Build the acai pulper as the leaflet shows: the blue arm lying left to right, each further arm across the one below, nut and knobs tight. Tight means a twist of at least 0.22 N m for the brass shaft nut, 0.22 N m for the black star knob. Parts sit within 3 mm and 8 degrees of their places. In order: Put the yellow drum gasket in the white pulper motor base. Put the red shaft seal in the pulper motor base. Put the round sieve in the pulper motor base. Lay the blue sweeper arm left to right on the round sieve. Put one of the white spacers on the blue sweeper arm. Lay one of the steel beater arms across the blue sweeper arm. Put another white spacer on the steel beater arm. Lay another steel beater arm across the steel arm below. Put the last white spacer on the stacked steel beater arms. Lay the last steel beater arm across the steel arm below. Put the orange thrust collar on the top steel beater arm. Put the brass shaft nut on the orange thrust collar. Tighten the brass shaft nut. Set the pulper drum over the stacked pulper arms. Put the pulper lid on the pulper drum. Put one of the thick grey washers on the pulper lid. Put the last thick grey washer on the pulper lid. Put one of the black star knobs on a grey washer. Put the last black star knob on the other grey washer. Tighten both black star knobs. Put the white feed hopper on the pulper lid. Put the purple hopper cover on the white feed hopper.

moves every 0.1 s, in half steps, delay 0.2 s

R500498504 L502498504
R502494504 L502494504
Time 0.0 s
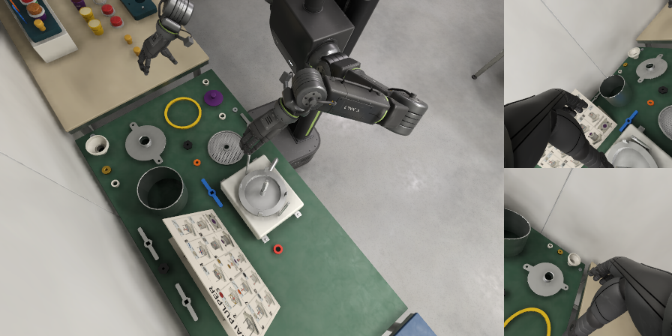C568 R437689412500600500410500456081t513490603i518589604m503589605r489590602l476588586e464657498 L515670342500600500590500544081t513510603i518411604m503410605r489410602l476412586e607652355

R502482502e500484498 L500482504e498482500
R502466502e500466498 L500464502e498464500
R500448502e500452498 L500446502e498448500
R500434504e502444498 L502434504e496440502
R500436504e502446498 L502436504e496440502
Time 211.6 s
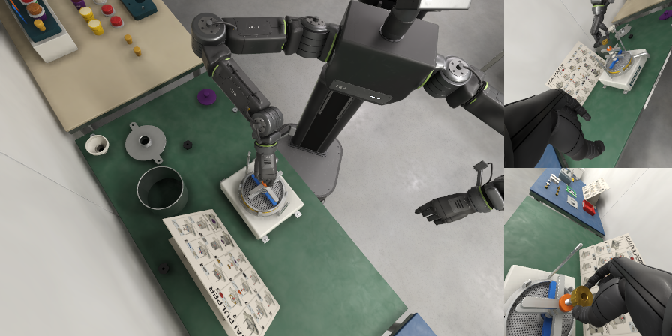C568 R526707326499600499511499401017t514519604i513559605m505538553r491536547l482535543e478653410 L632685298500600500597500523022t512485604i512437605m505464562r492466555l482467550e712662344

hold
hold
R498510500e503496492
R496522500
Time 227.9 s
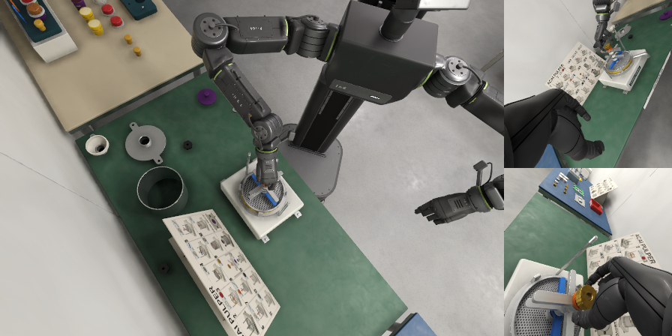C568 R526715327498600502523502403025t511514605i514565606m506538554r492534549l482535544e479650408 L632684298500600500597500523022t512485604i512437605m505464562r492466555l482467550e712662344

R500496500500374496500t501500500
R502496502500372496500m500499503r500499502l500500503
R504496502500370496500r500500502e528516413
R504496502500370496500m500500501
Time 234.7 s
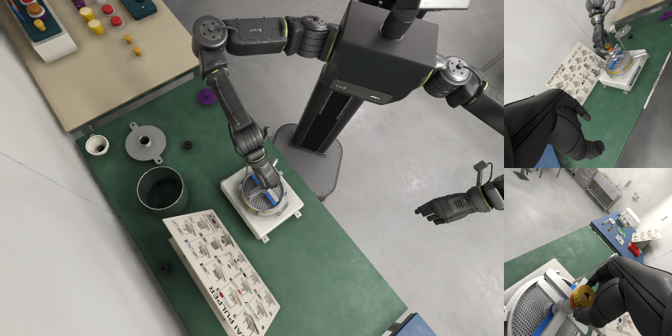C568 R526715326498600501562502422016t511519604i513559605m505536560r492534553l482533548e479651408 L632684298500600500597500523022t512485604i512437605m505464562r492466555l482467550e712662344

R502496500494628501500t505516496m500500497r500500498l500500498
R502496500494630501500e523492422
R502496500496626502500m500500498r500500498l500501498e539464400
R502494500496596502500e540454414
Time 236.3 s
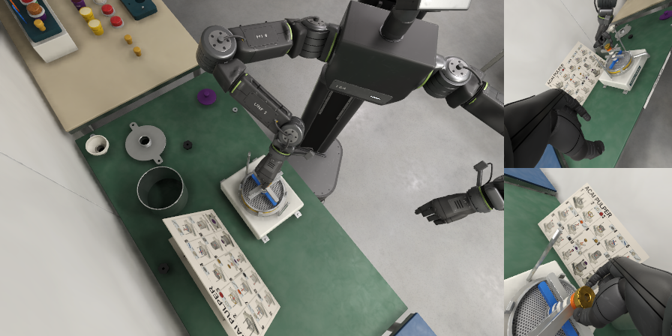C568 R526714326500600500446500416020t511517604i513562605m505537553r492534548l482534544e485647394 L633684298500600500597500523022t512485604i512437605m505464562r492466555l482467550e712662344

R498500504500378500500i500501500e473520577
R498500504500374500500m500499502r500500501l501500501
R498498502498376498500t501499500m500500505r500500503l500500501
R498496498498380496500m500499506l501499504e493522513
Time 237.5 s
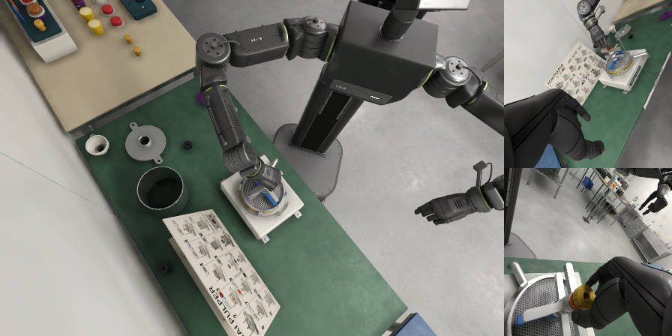C568 R526714326499600499600501502023t512515604i513564605m505536562r492534554l482533548e484657393 L632684298500600500597500523022t512485604i512437605m505464562r492466555l482467550e712662344

R500498504500486500500l500500501
Rl500500502
Rl500500501
Ri500499500
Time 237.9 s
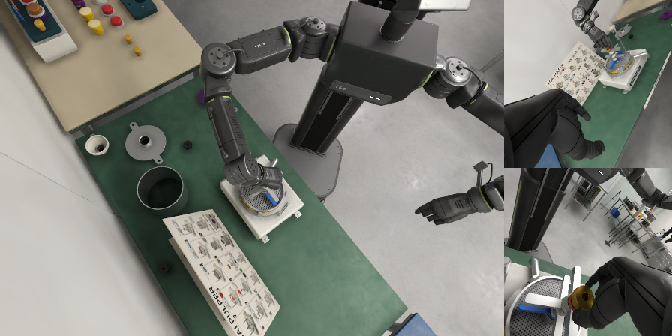C568 R526714326500600499598500520023t512515604i513564605m505536562r492534555l482533549e486656389 L633684298500600500597500523022t512485604i512437605m505464562r492466555l482467550e712662344

R500500502500504500500t501505500i500495500
R500500502500510500500
R500500502500520500500i500495500
R500498504500530500500t500499500i500495500
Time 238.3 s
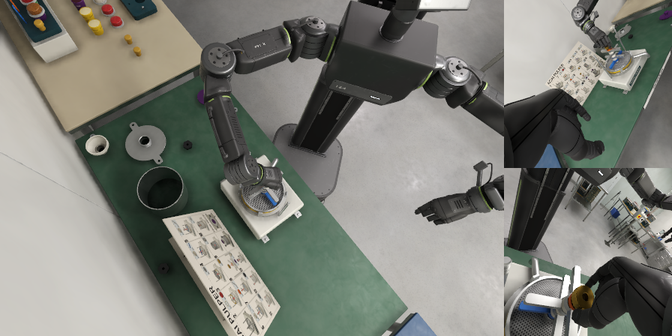C568 R526714326500600499598500518019t512517604i513561605m505536562r492534555l482533550e485657389 L632685298500600500597500523022t512485604i512437605m505464562r492466555l482467550e712662344

R500498504500556500500t500503499i500496499
R500500504500586502500t501511498i501490497m500500499r500500498l500500499e475490560
R500500502500610500500t502519496i502485495m500500497l501500498
R500498504498622500500t503520495i502484495r500500497e477476576
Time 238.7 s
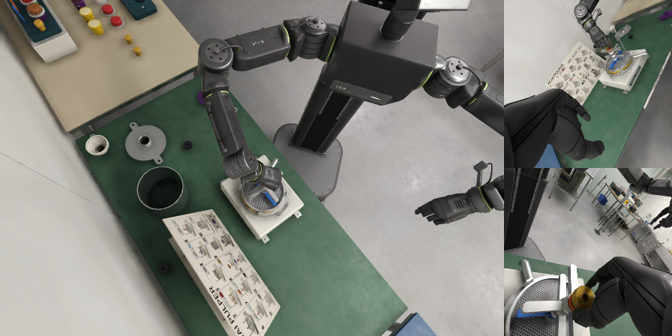C568 R526714326499600500599501489019t511516604i513559605m505536562r492534555l482533550e482656396 L632685298500600500597500523022t512485604i512437605m505464562r492466555l482467550e712662344

R500498504498624498500t504519496i502484496m500500497l501500498
R500498504496622498500m500500497r500500498l500500498
R502498504498620498500t504517496i502483495r500500498l500500498e493494533
R504498504498622498500i502482495m500500497r500500498l500500498
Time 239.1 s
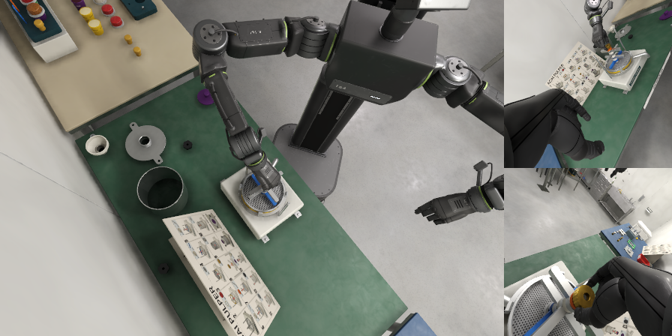C568 R526715326498600501568502426016t511519604i513559605m505536558r492534552l483533547e479652407 L632684298500600500597500523022t512485604i512437605m505464562r492466555l482467550e712662344

R502498502496624498500
R502498500494628501500t505516496i503482495m500500498r500500498l500501498
R502496500494628501500
R504496500496630500500t505516496m500501498r500500498l500501498e536472404
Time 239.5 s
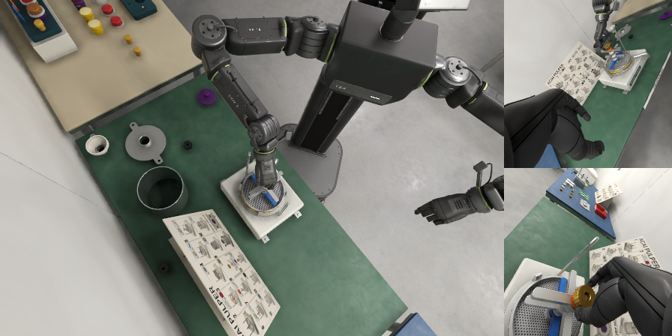C568 R526715327500600502502502400016t510520604i512559605m505536555r492534550l482533545e479653407 L632684298500600500597500523022t512485604i512437605m505464562r492466555l482467550e712662344

R502496500496610502500e544454404
R502496502496570504500
R502496502r500501499l500501499
hold
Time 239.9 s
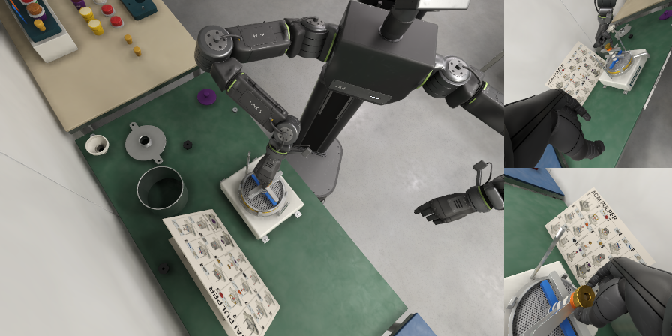C568 R526715326501600500445501417017t511519604i512559605m505537553r492534548l482534543e483649396 L632684298500600500597500523022t512485604i512437605m505464562r492466555l482467550e712662344

hold
hold
R502498500500498500500t504513497i502485496r500501500
R502498500500492500500t502505499i501494499
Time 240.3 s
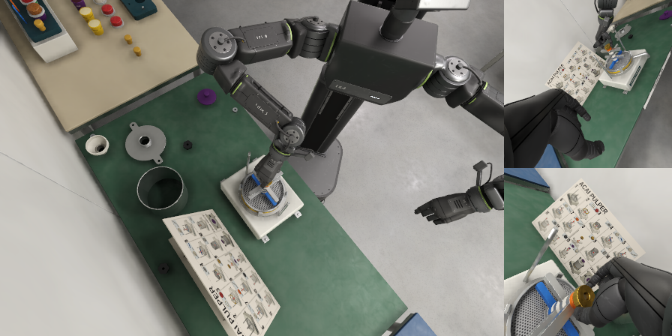C568 R526714326500600499438499421017t511519604i512559605m505537553r492535548l482535543e485647392 L632684298500600500597500523022t512485604i512437605m505464562r492466555l482467550e712662344

R502498502500480500500t500499500i500501500r500499500
R502498502500462500500t500499500r500499500
R502498502502432500500t500499500i500502500e479504552
R500500502502402500500t500498500i500502500
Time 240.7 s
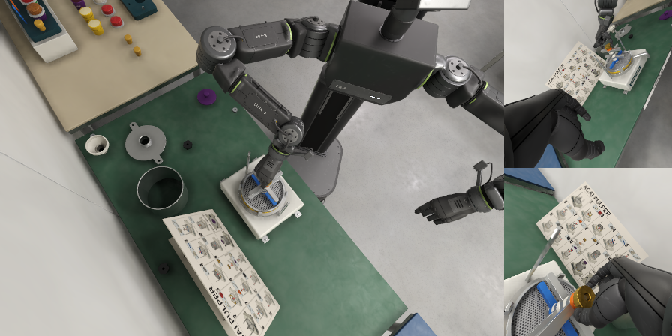C568 R526714326500600499444499417019t511518604i512561605m505537553r492535548l482535543e485647393 L632684298500600500597500523022t512485604i512437605m505464562r492466555l482467550e712662344

R498500504500382500500t500497500i500502500
R496500504500374500500e478520566
R498498502498376498500m500499503r500500502l500499501
R498496498498380498500t501499500m500499504r500500503e492520519
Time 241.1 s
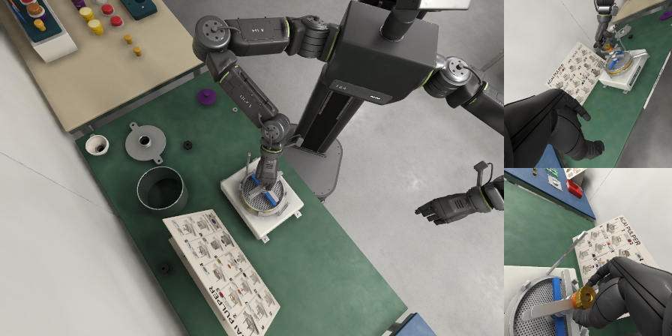C568 R527715327499600501497501400022t511515604i512563605m505537553r492534548l482535543e481649403 L633684298500600500597500523022t512485604i512437605m505464562r492466555l482467550e713662344

R498494496498380496500t501500500m500499505l501498502
R500496498498376496500m500500505r500500503l500499504
R502496500500372496500t501500500m500500504r500499504
R504496502500370496500m500500503l500500502
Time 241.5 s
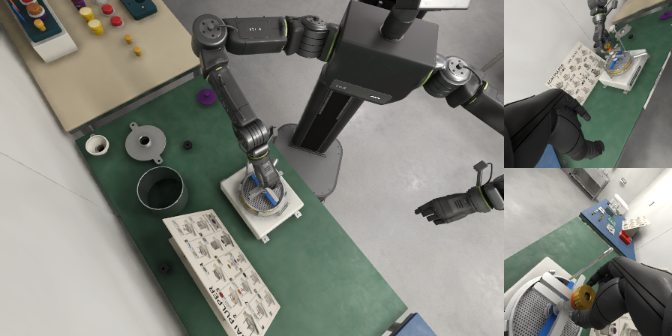C568 R526715326498600501570502429023t512514604i512564605m505536558r492534551l482533545e479653407 L632684298500600500597500523022t512485604i512437605m505464562r492466555l482467550e712662344

R504496502500370496500m500500502r499500503l500500501e530514411
R504496502500372496500l501500503
R504496502502404498500l500500501
R502498502502446498500m500500501r500500501l500500501
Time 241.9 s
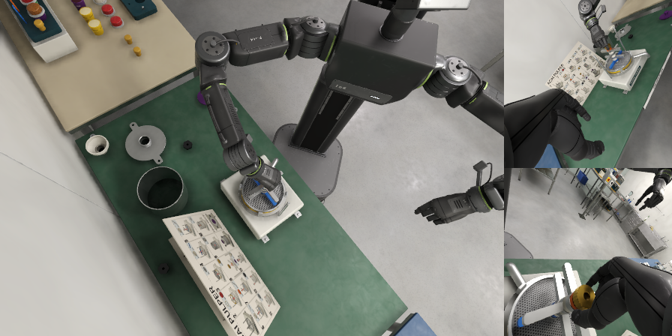C568 R526715326499600499599501488023t512514604i512564605m505536561r492534554l482533547e481656398 L632684298500600500597500523022t512485604i512437605m505464562r492466555l482467550e712662344

Rl500500501
hold
R500498504
hold
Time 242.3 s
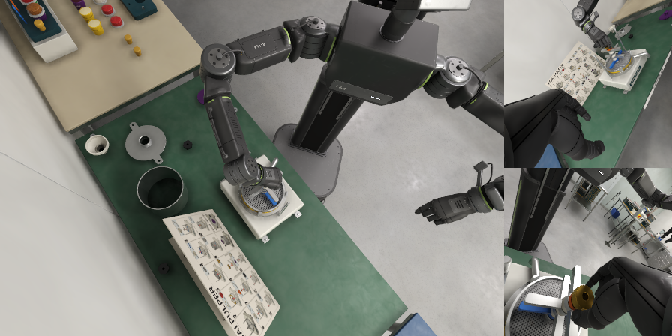C568 R526714326500600500598500520023t512514604i512564605m505536562r491534556l482533549e485657389 L632684298500600500597500523022t512485604i512437605m505464562r492466555l482467550e712662344

R502498502500502502500t500504500i500495500
R500500502500508500500t500505500
R500500502500516500500i500495500
R500500502500528500500t500499500i500494500e492494519
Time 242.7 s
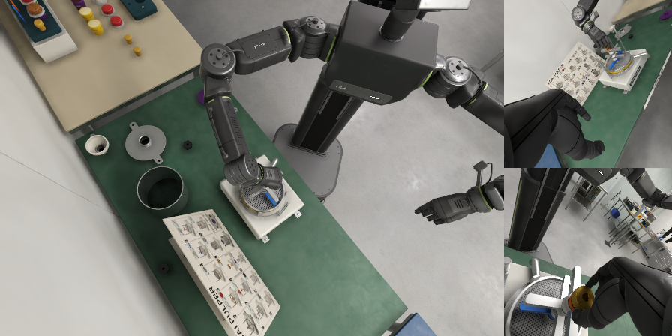C568 R526714326500600500598500520021t513516604i512562605m506536562r491534556l482533550e486657389 L632684298500600500597500523022t512485604i512437605m505464562r492466555l482467550e712662344

R500498502500546500500t501503499i501496499
R500498504498576500500t502510498i502490497m500500498r500500498l500500499
R498498504498604500500t502518496i502485495m500500497l501500498e472486573
R498498504498620500500t503520495i502484495r500500497
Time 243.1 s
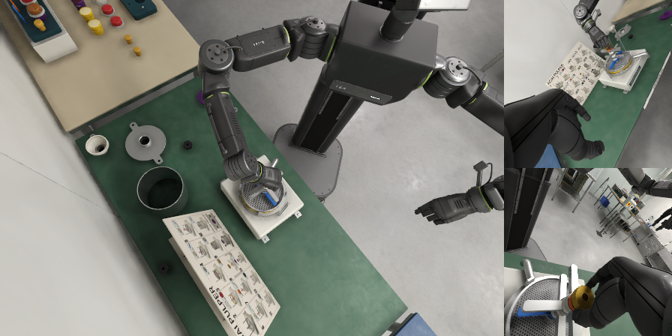C568 R526715326499600500600501500019t512516604i512558605m506536562r491534556l482533550e484656392 L633685298500600500597500523022t512485604i512437605m505464562r492466555l482467550e712662344

R500498504498626498500t504519496m500500497l501500498
R502498504498622498500i503483495m500500497r500500498l500500498
R505498506498620498500t504517496r500500498e491488539
R504498504498620498500m500500497r500500498l500500498e494506521
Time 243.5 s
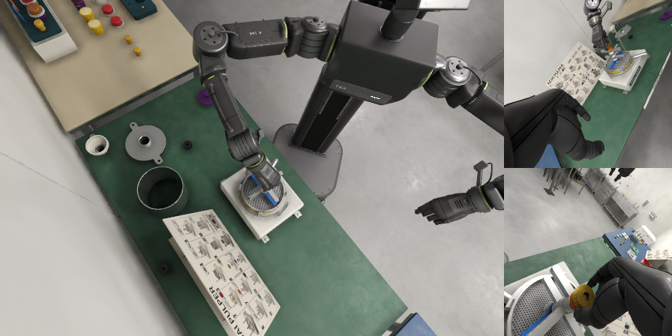C568 R526715326498600501571502430016t511518604i513559605m506536558r492534552l482533547e479652406 L632684298500600500597500523022t512485604i512437605m505464562r492466555l482467550e713662344

R502498504496624498500
R502496502494628501500t506516496m500500497r500500498l500501498
R502496502494630501500e517496438
R502496500494630501500e530476413
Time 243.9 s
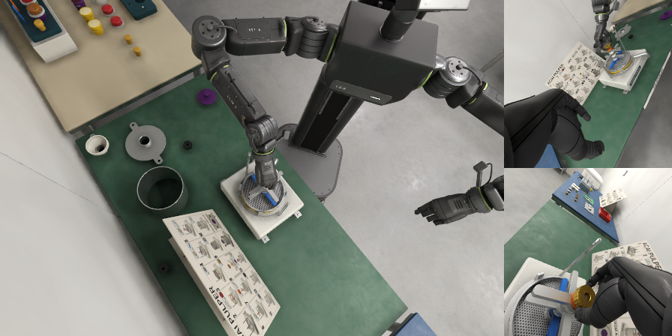C568 R526715326499600502517502402016t510519604i513559605m506536555r492533551l482533545e479653409 L632685298500600500597500523022t512485604i512437605m505464562r492466555l482467550e712662344

R504496502496618502500i502482495m500501499r500501498l500501499e543454400
R502496502496582502500
hold
R502496502
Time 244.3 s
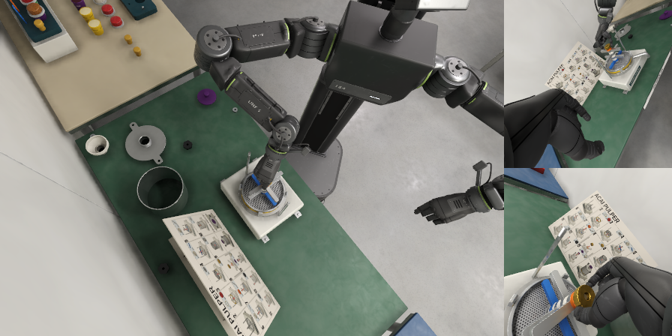C568 R526715326501600500448500415016t511519604i513559605m506537553r492534549l482534544e482650397 L632684298500600500597500523022t512485604i512437605m505464562r492466555l482467550e712662344

R502496502500504502500
hold
hold
Rr500501499l500500499
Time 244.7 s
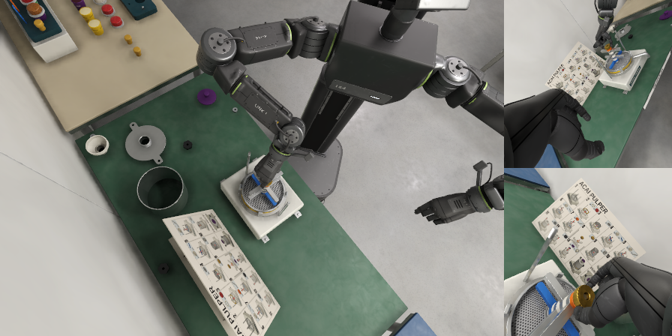C568 R526715326500600499438499421017t512519604i512559605m506537553r492534548l482535543e485648392 L632684298500600500597500523022t512485604i512437605m505464562r492466555l482467550e712662344

R502496500500496500500t502507499i501492499r500501500e504488498
R502496500500490500500t500499500i500501500r500499500l500500501e504482502
R502498502500478500500r500499500l500500501
R502498502500464500500t500499500i500502500
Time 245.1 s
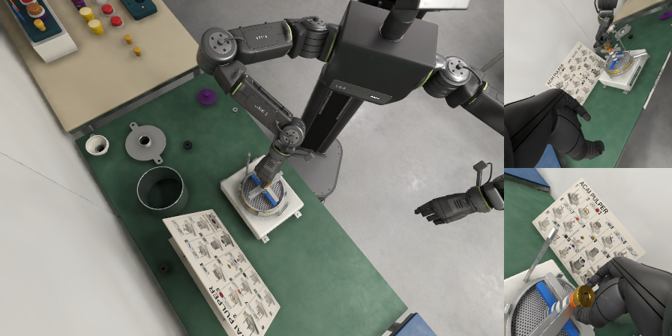C568 R526715326500600499440499420018t512518604i512560605m506537553r492535548l481535543e485646393 L632684298500600500597500523022t512485604i512437605m505464562r492466555l482467550e712662344

R500500502500434500500t500498500i500501500
R500500502502404500500i500502500
R498498504500382500500t500498500e469530581
R498498504500374500500i500501500m500500501r500500501l500500501
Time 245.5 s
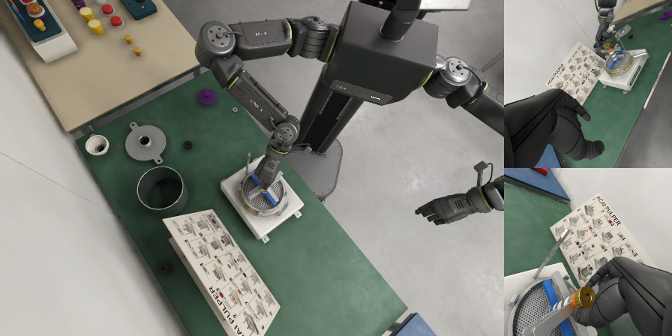C568 R527715326500600500462500407021t512517604i512562605m506537553r492534548l481535544e484646397 L633685298500600500597500523022t512485604i512437605m505464562r492466555l482467550e712662344

R498498502498374498500m500499505l501498502
R498496498498378498500t501499500m500500505r500500504l500499502e493520515
R498496496498380496500i501500500m500500505l501498503
R498496498498378496500m500500505
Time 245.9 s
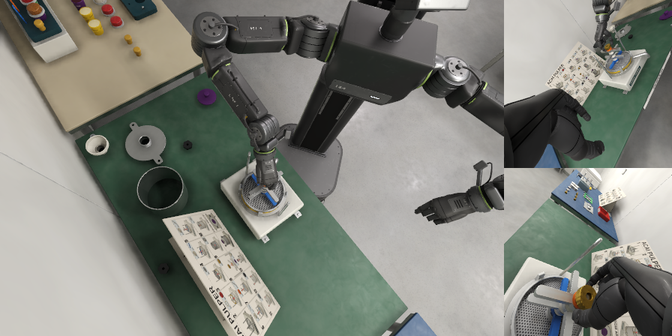C568 R526715327499600502534502406022t512515604i512564605m506536556r492534549l482534545e479650408 L632684298500600500597500523022t512485604i512437605m505464562r492466555l482467550e712663344

R500498500500374496500r500500502l501499502
R502496502500370496500
R504496502500370496500r500500502l500500502e530514411
R506496501500372496500
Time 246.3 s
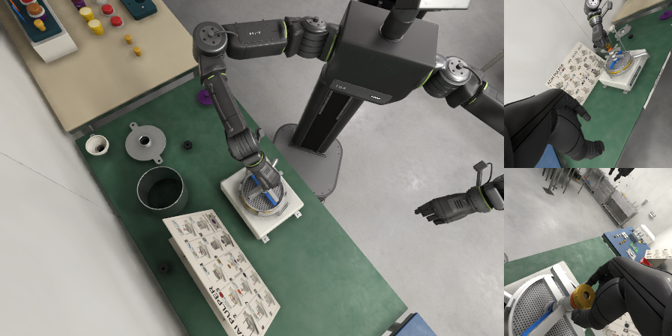C568 R525715326498600500592502460023t513515604i513564605m506536562r492534552l482532548e480656402 L632684298500600500597500523022t512485604i512437605m505464562r492466555l482467550e712662344

R504496502502404498500r500500502
R504498502502446498500r500500502l500500501
hold
hold
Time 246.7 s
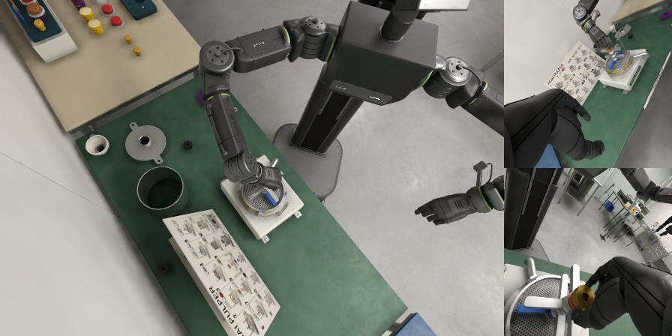C568 R526714326500600499598500519023t513515604i513564605m506536562r492534555l482532549e485657389 L632685298500600500597500523022t512485604i512437605m505464562r492466555l482467550e712662344

hold
hold
R500500502500506502500t500504500i500496500
R500498502500512502500t500505500i500495500
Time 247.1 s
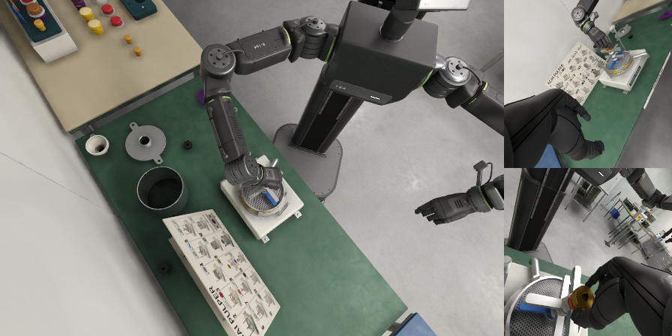C568 R526714326500600500598500520023t513515604i513564605m506536562r492534555l482532550e486657389 L632684298500600500597500523022t512485604i512437605m505464562r492466555l482467550e712662344

R500498504500524500500
R500498504500540500500t500499500i500495500e487492529
R500500504500570500500t501503500i500497500
R500500502498598500500t502511498i501490497m500500499r500500498l500501499
